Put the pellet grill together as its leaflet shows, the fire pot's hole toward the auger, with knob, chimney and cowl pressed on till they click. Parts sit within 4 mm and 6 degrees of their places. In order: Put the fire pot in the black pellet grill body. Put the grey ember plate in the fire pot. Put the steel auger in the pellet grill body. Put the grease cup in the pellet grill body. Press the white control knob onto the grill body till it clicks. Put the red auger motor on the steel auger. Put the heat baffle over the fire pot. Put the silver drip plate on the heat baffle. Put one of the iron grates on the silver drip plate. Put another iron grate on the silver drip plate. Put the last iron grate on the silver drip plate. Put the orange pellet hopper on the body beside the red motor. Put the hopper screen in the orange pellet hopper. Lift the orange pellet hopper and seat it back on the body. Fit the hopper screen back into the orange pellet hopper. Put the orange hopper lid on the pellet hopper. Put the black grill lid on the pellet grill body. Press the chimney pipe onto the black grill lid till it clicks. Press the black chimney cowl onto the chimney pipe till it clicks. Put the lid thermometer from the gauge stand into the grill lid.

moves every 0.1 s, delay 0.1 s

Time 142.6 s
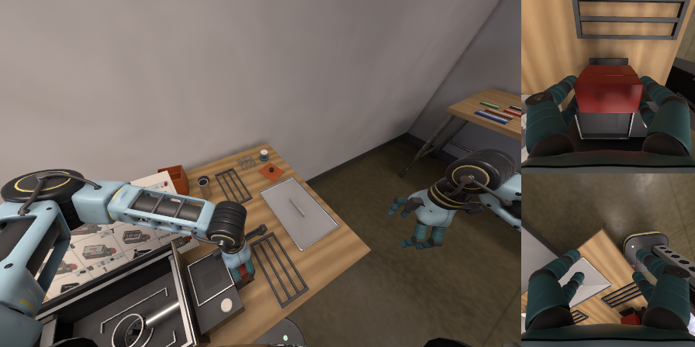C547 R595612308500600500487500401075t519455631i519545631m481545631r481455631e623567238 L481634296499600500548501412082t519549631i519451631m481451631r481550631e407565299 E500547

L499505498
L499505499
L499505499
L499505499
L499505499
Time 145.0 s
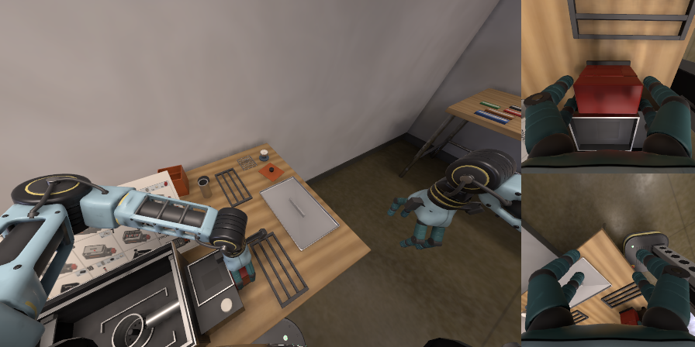C547 R595612309500600500487500401075t519455631i519545631m481545631r481455631e623567238 L481640296499600500548500412098t519557631i519443631m481443631r481557631e407567299 E500547

hold
L499498499
L499496499
L499488499
L499478499
L499463499
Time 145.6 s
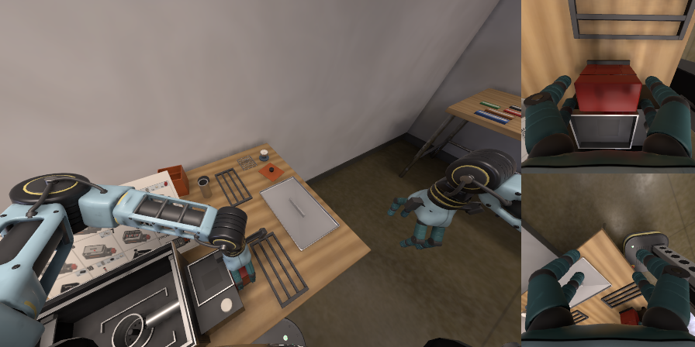C547 R595612309500600500487500401075t519455631i519545631m481545631r481455631e623567238 L481637296499600500548501412099t519558631i519442631m481443631r481558631e407566299 E500547

L499450499
L499438499
L499434499
L499438499
L499448499
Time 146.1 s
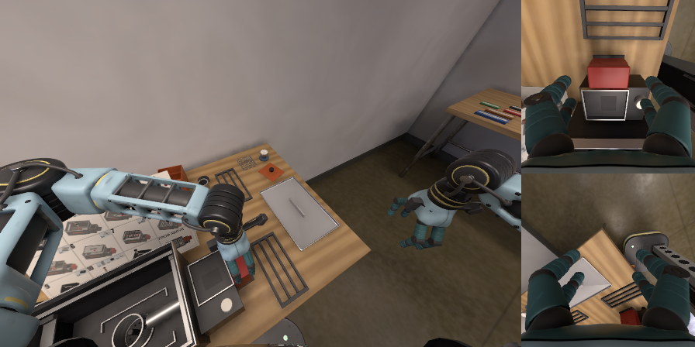C547 R595612309500600500487500401075t519455631i519545631m481545631r481455631e623567238 L481616296499600500548501412099t519558631i519442631m481443631r481558631e405557300 E500547

L499463499
L499477499
L499488499
L499494499
hold
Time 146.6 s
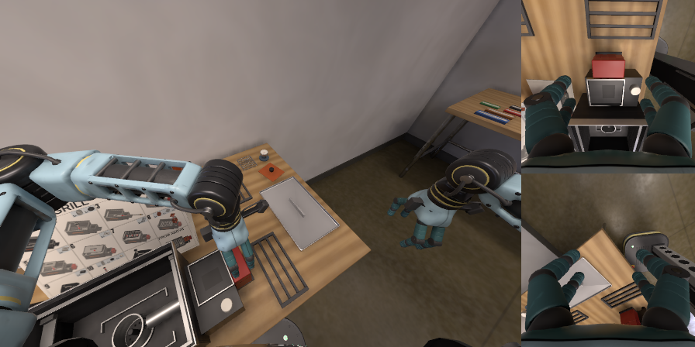C547 R595612309500600500487500401075t519455631i519545631m481545631r481455631e623567238 L481606296499600500548501412099t519558631i519442631m481443631r481558631e406552300 E500547

hold
hold
hold
B499504502
B497513508
B495526516
